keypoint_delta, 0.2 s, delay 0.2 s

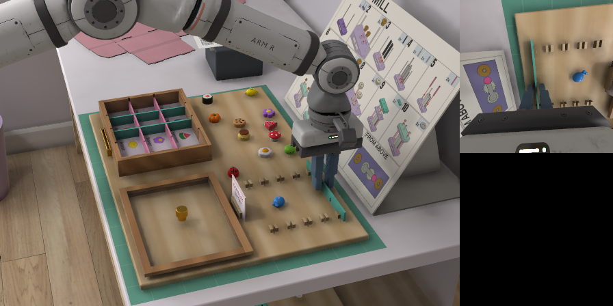R 156 763 1046, -1 100 0, -95 -1 -30, 12. Base. Camera 795, -1 56 83, 100 1 0

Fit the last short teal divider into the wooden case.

R500501501489500496512501503 B500500500
